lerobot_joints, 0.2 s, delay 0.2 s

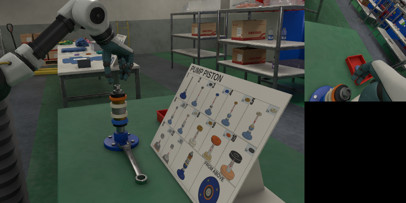R joints 19 29 112 46 -92 -15, 486 -292 1031, 0 0 -100, 84 54 0, 45, tips 15 18 125, 23 78 126, 7 78 126, -10 40 66, -21 39 59. Torso joints 444. Base. Camera 241 -1144 1209, 38 88 -29, 91 -40 -4
{"j1.pos": 18.9, "j2.pos": 28.9, "j3.pos": 112.1, "j4.pos": 46.5, "j5.pos": -92.1, "j6.pos": -15.3, "grip.pos": 47, "thumb_x.pos": 14.8, "thumb_y.pos": 17.8, "thumb_z.pos": 124.8, "index_x.pos": 23.5, "index_y.pos": 77.6, "index_z.pos": 125.5, "middle_x.pos": 6.5, "middle_y.pos": 77.8, "middle_z.pos": 125.7, "ring_x.pos": -9.5, "ring_y.pos": 40.2, "ring_z.pos": 66.0, "little_x.pos": -21.0, "little_y.pos": 39.2, "little_z.pos": 59.3, "t1.pos": 443.6, "forward.pos": 0.0, "left.pos": 0.0, "turn_left.pos": 0.0}

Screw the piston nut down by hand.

{"j1.pos": 18.9, "j2.pos": 29.3, "j3.pos": 110.7, "j4.pos": 48.7, "j5.pos": -91.8, "j6.pos": -18.5, "grip.pos": 30, "thumb_x.pos": 14.8, "thumb_y.pos": 23.3, "thumb_z.pos": 123.8, "index_x.pos": 23.5, "index_y.pos": 67.6, "index_z.pos": 125.6, "middle_x.pos": 6.5, "middle_y.pos": 67.5, "middle_z.pos": 125.8, "ring_x.pos": -9.6, "ring_y.pos": 40.2, "ring_z.pos": 66.1, "little_x.pos": -20.8, "little_y.pos": 39.3, "little_z.pos": 59.4, "t1.pos": 443.7, "forward.pos": 0.0, "left.pos": 0.0, "turn_left.pos": 0.0}
